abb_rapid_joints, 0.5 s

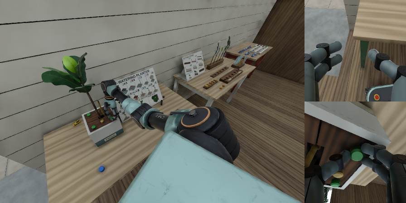R joints 47 15 51 26 -104 164, 614 -308 986, -7 28 -96, -98 -18 2, 16, tips 0 -16 146, 12 17 146, -12 17 146. L joints -57 10 137 1 -29 88, 308 243 955, 78 -6 -63, -17 -98 -11, 42, tips 0 30 146, 12 -29 147, -12 -29 146. Torso joints 833. Base. Head -56 43. Camera 98 -68 1601, 41 -60 -69, -83 -56 0
T_ROB_R: MoveAbsJ [46.9,14.6,50.6,26.1,-104.3,163.9], vmax, fine, tool0;
T_ROB_R: g_MoveTo 16.2;
T_ROB_R: Set_thumb [0.0,-16.1,145.6];
T_ROB_R: Set_index [11.5,17.4,146.1];
T_ROB_R: Set_middle [-11.5,16.9,146.3];
T_ROB_L: MoveAbsJ [-56.9,10.4,137.2,0.8,-29.0,88.3], vmax, fine, tool0;
T_ROB_L: g_MoveTo 41.8;
T_ROB_L: Set_thumb [0.0,29.7,145.6];
T_ROB_L: Set_index [11.5,-29.4,146.7];
T_ROB_L: Set_middle [-11.5,-28.9,146.4];
Set_torso [832.6];
Set_base [0.0,0.0,0.0];
Set_head [-55.6,43.4];

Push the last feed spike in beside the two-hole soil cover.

T_ROB_R: MoveAbsJ [48.0,15.2,52.1,26.1,-106.9,163.4], vmax, fine, tool0;
T_ROB_R: g_MoveTo 33.1;
T_ROB_R: Set_thumb [0.0,-25.7,145.6];
T_ROB_R: Set_index [11.5,24.7,146.1];
T_ROB_R: Set_middle [-11.5,23.6,146.4];
T_ROB_L: g_MoveTo 42.1;
T_ROB_L: Set_thumb [0.0,30.0,145.7];
T_ROB_L: Set_index [11.5,-29.7,147.0];
T_ROB_L: Set_middle [-11.5,-28.7,146.3];
Set_base [0.1,0.1,0.0];
